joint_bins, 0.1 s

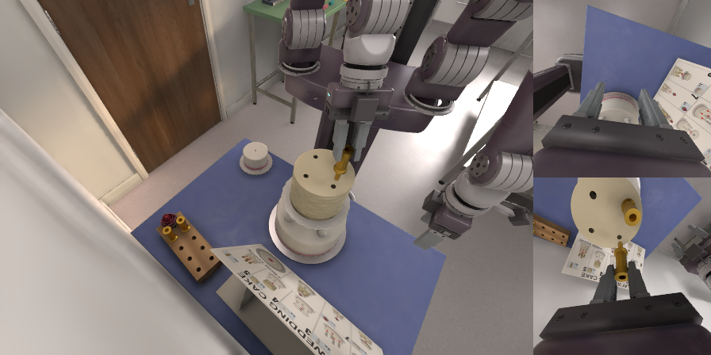R joints -36 9 11 106 -4 34 11, 411 55 422, 29 16 -94, -47 88 0, 23. L joints 16 16 33 106 0 25 -111, 384 280 249, 1 0 -100, 100 -10 1, 60. Torso joints 768. Base. Camera 760 67 765, -53 -28 -80, -47 88 0

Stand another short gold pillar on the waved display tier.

128 129 130 130 127 123 129 51 128 128 128 128 128 128 128 162 128 128 128 128
